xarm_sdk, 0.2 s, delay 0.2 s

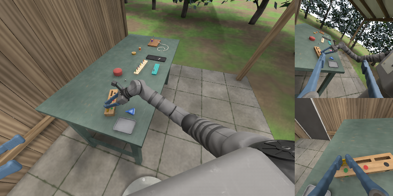R 600 82 70, 22 79 -57, 97 -26 0, 11. L 307 303 287, 48 -87 -7, -81 -47 36, 124. Camera 95 -24 625, 64 -21 -74, -31 -95 0
right.set_servo_cartesian([599.9, 82.4, 70.0, 179.9, -55.4, 75.0])
right.set_gripper_position(74)
left.set_servo_cartesian([307.3, 303.0, 287.4, 100.9, -68.5, 18.6])
left.set_gripper_position(850)

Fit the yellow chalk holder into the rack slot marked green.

right.set_servo_cartesian([599.8, 81.9, 68.9, 179.9, -55.4, 74.9])
right.set_gripper_position(205)
